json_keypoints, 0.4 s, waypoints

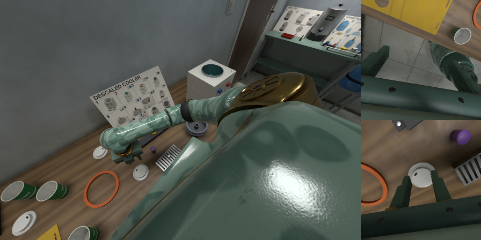R 378 -78 96, -1 0 -100, -47 -88 1, 37. L 301 415 347, 1 0 -100, 0 -100 0, 110. Base. Camera 90 -58 670, 36 -47 -80, -79 -61 0
{"right": {"points": [379.4, -77.2, 216.0, 391.5, -52.8, 95.8, 364.9, -102.6, 96.2]}, "left": {"points": [300.5, 414.7, 467.3, 301.3, 349.6, 347.3, 301.4, 479.6, 347.2]}, "base": [0.0, 0.0, 0.000]}

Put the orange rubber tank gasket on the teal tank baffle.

{"right": {"points": [386.3, 52.1, 168.4, 403.5, 74.3, 48.4, 369.0, 29.7, 48.5]}, "left": {"points": [300.3, 415.1, 467.2, 301.2, 349.9, 347.3, 301.3, 479.9, 347.1]}, "base": [0.0, -0.1, 0.000]}
